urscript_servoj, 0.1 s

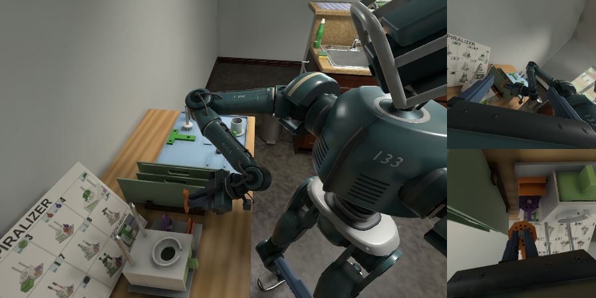R joints 83 37 -105 132 30 -116 112, 428 -197 162, 68 -45 -57, 43 88 -18, 12. L joints 56 32 -14 88 -58 86 -19, 483 135 423, -7 -99 -10, -91 2 42, 110. Torso joints 459. Base. Camera 537 190 715, -35 -66 -66, -89 46 1
servoj([1.4536, 0.6372, -1.8281, 2.3106, 0.5260, -2.0186, 1.9626]) # right
rq_move(226) # right
servoj([0.9721, 0.5559, -0.2503, 1.5396, -1.0173, 1.4950, -0.3292]) # left
rq_move(0) # left
set_torso([0.459])
set_base([0.000, 0.000, 0.0000])

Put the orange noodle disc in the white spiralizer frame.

servoj([1.4191, 0.5038, -1.9378, 2.2168, 0.4996, -2.0081, 2.2545]) # right
rq_move(255) # right
servoj([0.9741, 0.5557, -0.2505, 1.5398, -1.0172, 1.4946, -0.3274]) # left
set_base([0.000, 0.000, -0.0001])
